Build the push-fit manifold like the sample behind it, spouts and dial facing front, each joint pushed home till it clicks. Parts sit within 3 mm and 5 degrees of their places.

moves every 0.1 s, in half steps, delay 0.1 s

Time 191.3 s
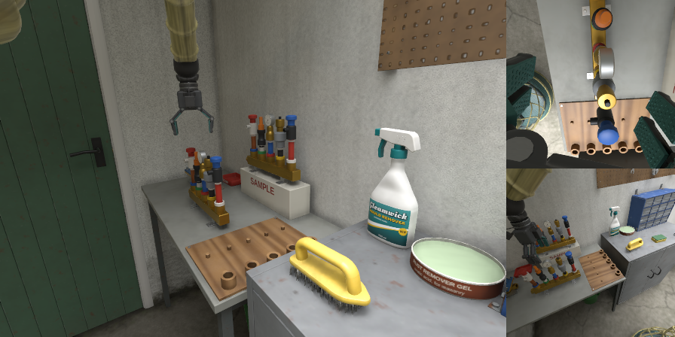C516 R443530484500600501599500512112e465415381

R472466469500584500500
R474466469498584500500
R472464469498584500500
R469462468500582500500
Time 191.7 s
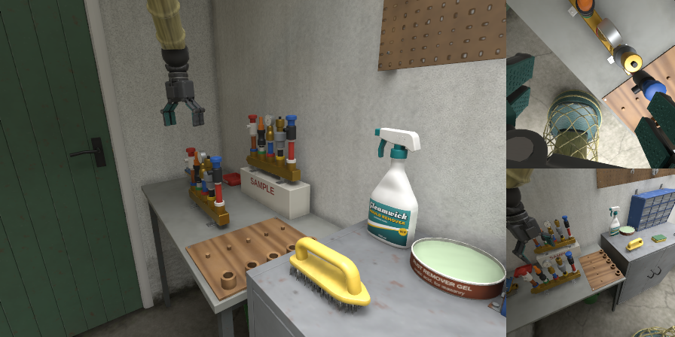C516 R438522477500600500587500450112e451403375

R469462468500572500500
R474466469500556500500
R485480482500530500500
R495494495
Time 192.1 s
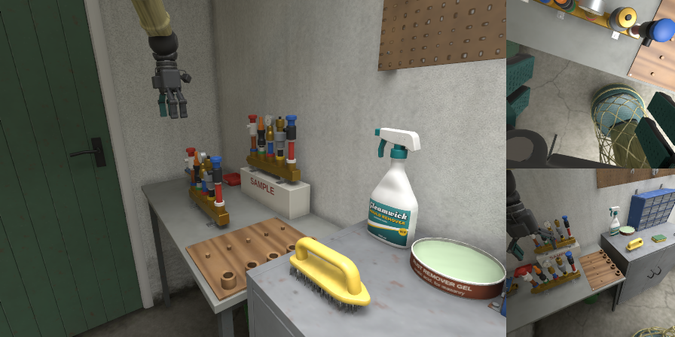C516 R432515470500600501553501415112e435395368

R500500500498500500500
hold
hold
hold
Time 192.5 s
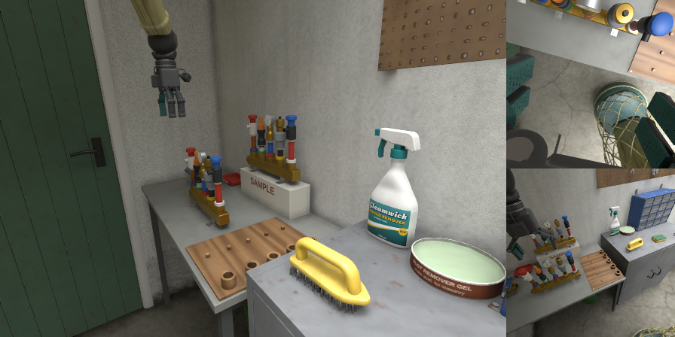C516 R432515470500600500552500415112e434394368

hold
hold
hold
R500500500
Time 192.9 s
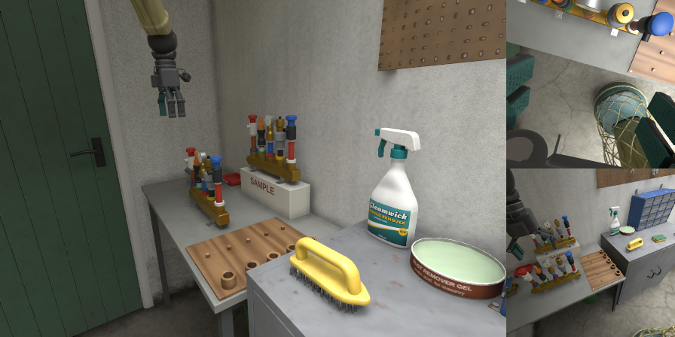C516 R431515470500600500552500415112e434394368

hold
hold
hold
hold
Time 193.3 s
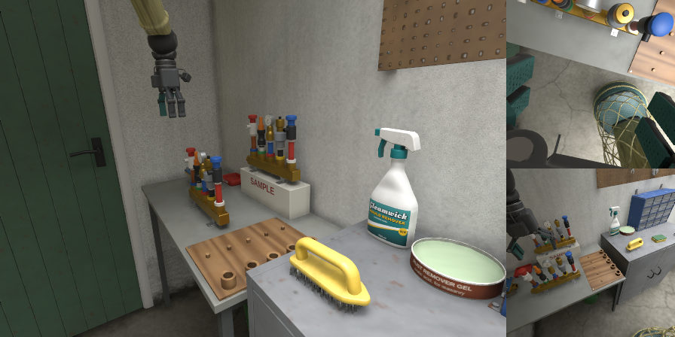C516 R432515470500600500552500415112e434394368

hold
hold
hold
hold
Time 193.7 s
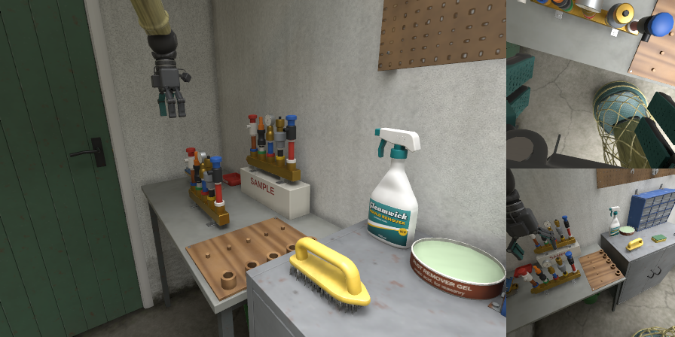C516 R432515470500600500552500415112e434394368

done
